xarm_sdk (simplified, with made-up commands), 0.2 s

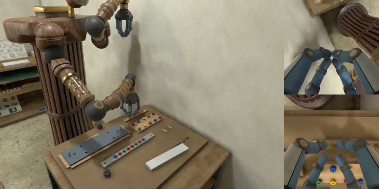R 456 43 83, 0 0 -100, 93 38 0, 33, tips 0 -26 179, 27 0 179, 0 27 179, -27 0 179. L 289 252 622, 0 0 -100, 0 -100 0, 10, tips 0 15 179, 14 0 178, 0 -15 179, -14 1 178. Base. Camera 977 -1024 867, -33 82 -46, 92 40 4
right.set_servo_cartesian([455.5, 43.3, 82.5, -180.0, 0.0, 112.2])
right.set_gripper_position(146)
right.move_thumb(0.0, -26.3, 179.1)
right.move_index(26.8, -0.2, 179.3)
right.move_middle(0.0, 26.8, 178.6)
right.move_ring(-26.6, -0.1, 179.0)
left.set_servo_cartesian([288.9, 252.3, 621.6, -179.9, 0.1, 0.0])
left.set_gripper_position(43)
left.move_thumb(0.0, 14.5, 178.9)
left.move_index(14.4, 0.5, 178.5)
left.move_middle(0.0, -15.0, 178.8)
left.move_ring(-14.4, 0.5, 178.4)
base.move(0.0, 0.0, 0.0)

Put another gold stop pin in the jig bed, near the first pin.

right.set_servo_cartesian([455.0, 45.0, 74.0, -180.0, 0.0, 112.2])
right.set_gripper_position(103)
right.move_thumb(0.0, -20.3, 179.1)
right.move_index(20.8, -0.2, 179.3)
right.move_middle(0.0, 22.8, 179.6)
right.move_ring(-21.6, -0.1, 179.0)
left.set_servo_cartesian([288.9, 252.4, 621.6, -179.9, 0.1, 0.0])
left.move_index(14.7, 0.4, 178.6)
left.move_middle(0.0, -15.1, 178.8)
left.move_ring(-14.8, 0.4, 178.6)
